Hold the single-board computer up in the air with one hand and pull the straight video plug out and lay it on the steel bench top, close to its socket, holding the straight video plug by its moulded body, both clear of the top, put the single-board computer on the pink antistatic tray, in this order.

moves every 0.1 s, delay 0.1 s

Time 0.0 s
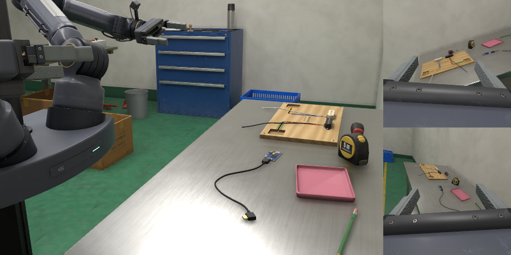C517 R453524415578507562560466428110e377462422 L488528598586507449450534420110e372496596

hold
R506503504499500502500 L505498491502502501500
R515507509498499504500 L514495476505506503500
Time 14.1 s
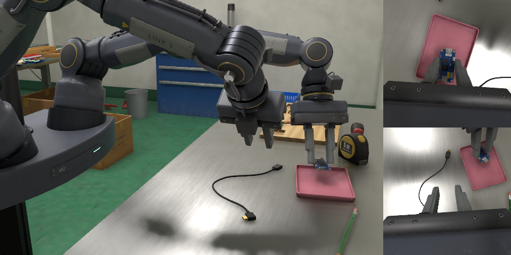C517 R532567440525580554591500458030e445490420 L567584453499591458400499500029e494520504

hold
hold
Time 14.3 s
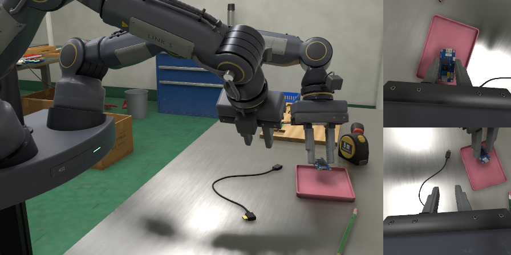C517 R532567440525580554591500458030e445490420 L567584453500591458400500500029e494520504

hold
R499500502 L498499503
hold
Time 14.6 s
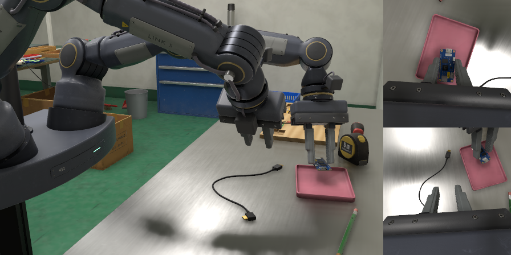C517 R532567440525580554591500458030e445490420 L567584453500591458400500500029e494520504

hold
hold
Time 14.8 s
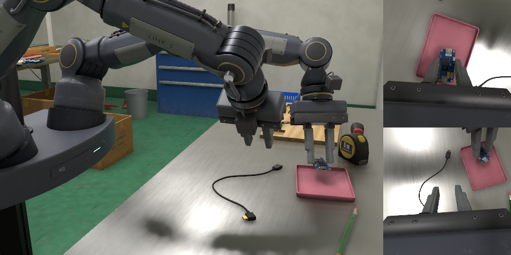C517 R532568440525580554591500458030e445490421 L567584454500591458400500500029e494519504

L499505501
L499512501
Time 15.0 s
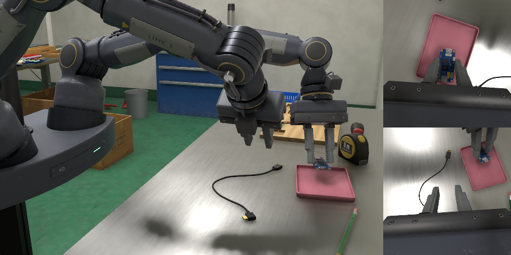C517 R532568440525580554591500458030e445490421 L567584454500591458400500500029e494519504

L499516501
L498514500
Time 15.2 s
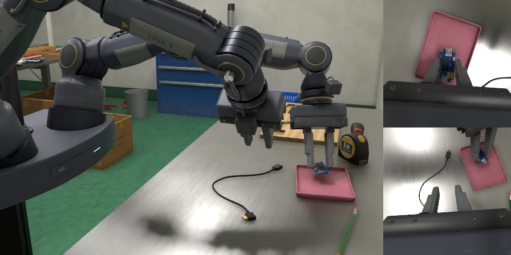C517 R532568440525580554591500458030e445490421 L567587454500591458400500500029e494521504

L498511501
L499507501
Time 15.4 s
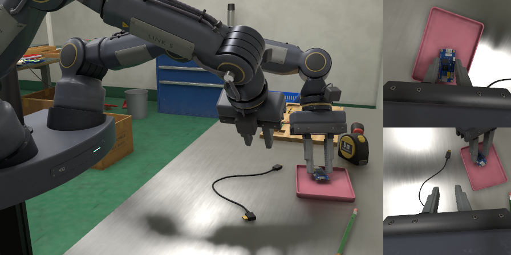C517 R532568440525580554591500458030e445490421 L567590453500591458400500500029e494522504

hold
hold
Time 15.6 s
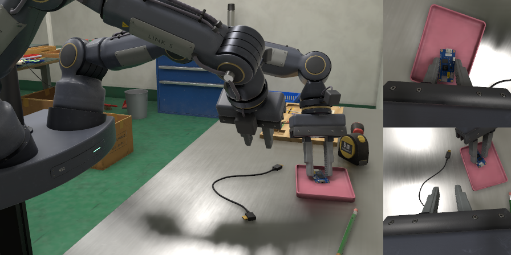C517 R532568440525580554591500458030e445490421 L567592454500591458400500500029e494523504

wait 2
L498499500
hold
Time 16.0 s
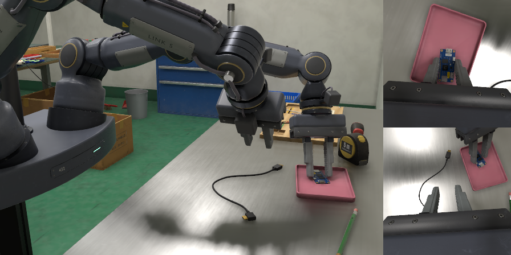C517 R532568440525580554591500458030e445490421 L567592454500591458400500500029e494523504

L498499500
hold
hold
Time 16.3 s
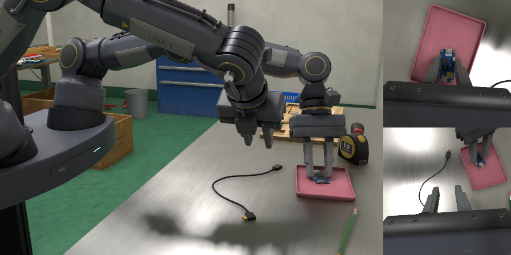C517 R532568440525580554591500458030e445490421 L567592453500591458400500500029e494523503

L499499501500500500510
L499499501500500500508
hold
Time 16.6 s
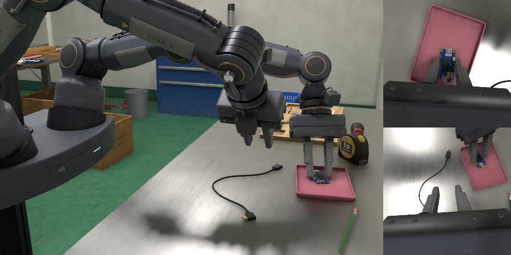C517 R532568440525580554591500458030e445490421 L567592453500591458400500500030e494523503

hold
L498494503500500500507
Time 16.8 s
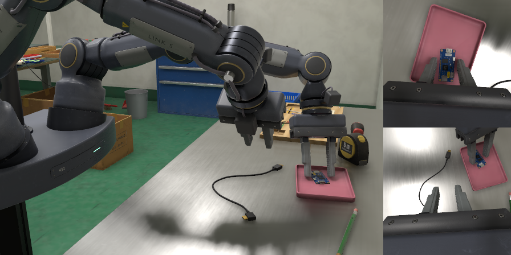C517 R532568440525580554591500458030e445490421 L567592453500591458400500500039e494523504

L498486506
L498476511
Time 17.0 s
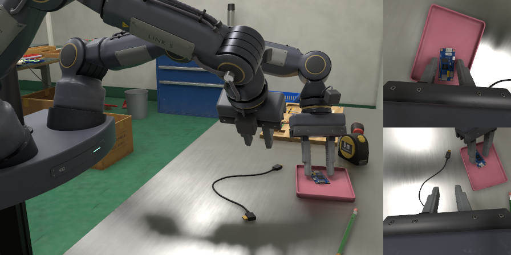C517 R532568440525580554591500458030e445490421 L567591454500591458400500500037e494522504

L499468515
L499463518e496480505
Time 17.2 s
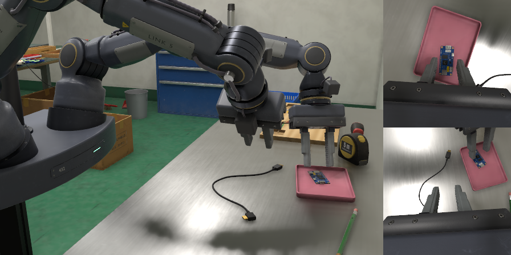C517 R532568440525580554591500458030e445490421 L567585456500591458400500500043e493519504

L498462518
L498467515
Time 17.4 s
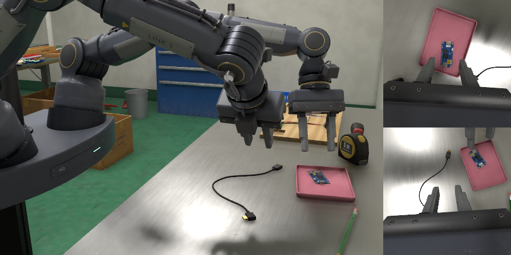C517 R532568440525580554591500458030e445490421 L567577460500591458400500500046e492514505

L499474513
L499483508
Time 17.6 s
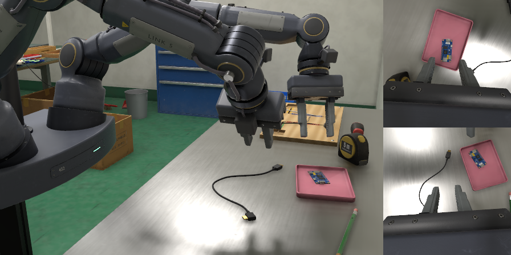C517 R532568440525580554591500458030e445490421 L567571463500591458400500500046e491509507

L499491504
hold
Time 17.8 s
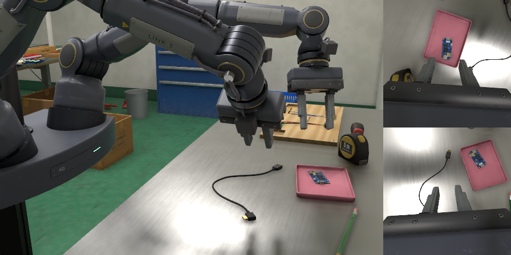C517 R532568440525580554591500458030e445490421 L567568464500591458400500500046e491507508

hold
hold
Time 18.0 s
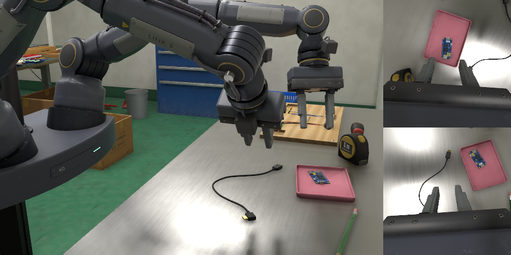C517 R532568440525580554591500458030e445490421 L567568464500591458400500500046e491507508

hold
hold
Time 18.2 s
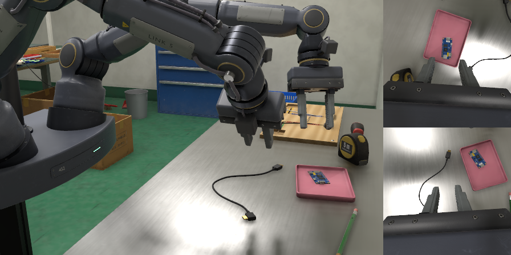C517 R532568440525580554591500458030e445490421 L567568464500591458400500500046e491507508

hold
hold
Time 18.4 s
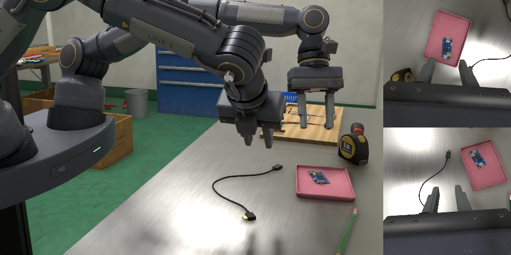C517 R532568440525580554591500458030e445490421 L567568464500591458400500500046e491507508

hold
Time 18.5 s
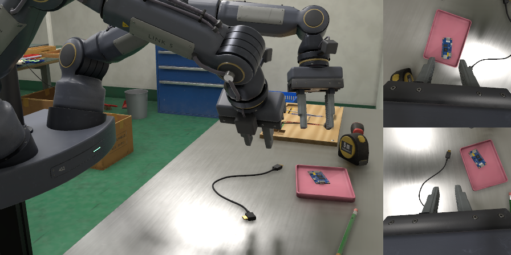C517 R532568440525580554591500458030e445490421 L567568464500591458400500500046e491507508

hold
hold
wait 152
done
